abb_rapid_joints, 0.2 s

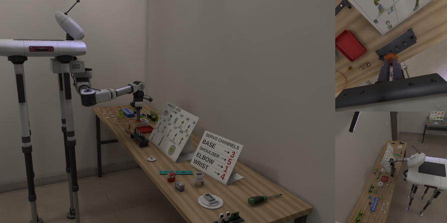R joints 101 86 -85 121 -91 96 -140, 557 -268 171, 0 0 -100, -34 -94 0, 10. Torso joints 657. Base. Camera -107 -2041 741, 43 86 -27, 90 -44 3
MoveAbsJ [100.6,85.9,-85.1,121.3,-91.2,96.3,-139.9], vmax, fine, tool0;
g_MoveTo 9.8;
Set_torso [657.2];
Set_base [0.0,0.0,0.0];

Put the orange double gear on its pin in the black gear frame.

MoveAbsJ [100.6,85.5,-85.8,121.4,-91.9,95.9,-140.0], vmax, fine, tool0;
g_MoveTo 0.0;
Set_base [0.0,-0.3,0.0];
